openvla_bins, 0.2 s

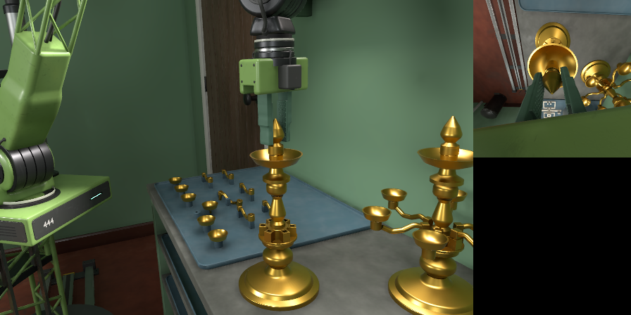R 66 -24 618, 4 97 25, 79 -18 59, 28. Base. Camera 1170, -5 -97 -25

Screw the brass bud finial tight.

128 128 128 131 187 143 41 128 128 128
